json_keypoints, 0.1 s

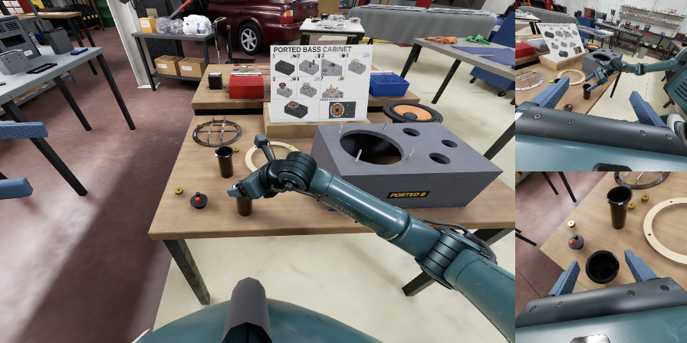R 514 20 121, 52 52 -68, 70 -71 -1, 82. L 327 277 373, 44 -87 -22, -90 -44 -5, 110. Base. Head -2 43. Camera 112 -3 533, 74 -3 -68, -4 -100 0
{"right": {"points": [451.7, -42.8, 201.7, 478.0, 56.2, 121.1, 549.9, -16.1, 120.2]}, "left": {"points": [274.8, 381.6, 399.7, 268.6, 248.7, 369.4, 385.4, 305.3, 376.1]}, "base": [0.0, 0.0, 0.000], "head": [-0.035, 0.744]}

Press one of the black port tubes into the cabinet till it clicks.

{"right": {"points": [451.7, -42.7, 193.8, 478.0, 56.2, 113.1, 549.8, -16.1, 112.2]}, "left": {"points": [274.8, 381.7, 399.7, 268.6, 248.8, 369.4, 385.5, 305.4, 376.1]}, "base": [0.0, -0.1, 0.000]}
